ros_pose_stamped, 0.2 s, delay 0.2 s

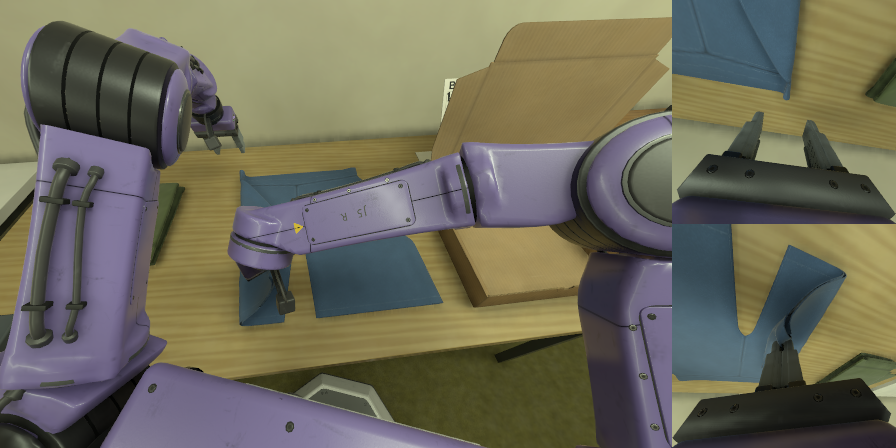R 338 203 105, 28 31 -91, -75 67 0, 4. L 631 420 144, 32 11 -94, -31 95 0, 56. Base. Head 12 52. Camera 124 16 547, 60 13 -79, 21 -98 0
right_pose: {position: {x: 0.3376, y: 0.2033, z: 0.1055}, orientation: {x: -0.399, y: 0.892, z: 0.086, w: 0.195}}
right_gripper: {position: 0.0037}
left_pose: {position: {x: 0.6314, y: 0.4205, z: 0.1439}, orientation: {x: -0.156, y: 0.973, z: 0.029, w: 0.170}}
left_gripper: {position: 0.0560}
base: {forward: 0.0000, left: 0.0000, turn_left: 0.000}
head: {pan: 0.209, tilt: 0.907}

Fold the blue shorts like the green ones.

right_pose: {position: {x: 0.3376, y: 0.2031, z: 0.1055}, orientation: {x: -0.399, y: 0.892, z: 0.086, w: 0.195}}
right_gripper: {position: 0.0033}
left_pose: {position: {x: 0.6344, y: 0.4225, z: 0.1265}, orientation: {x: -0.155, y: 0.973, z: 0.029, w: 0.170}}
left_gripper: {position: 0.0438}
head: {pan: 0.207, tilt: 0.908}
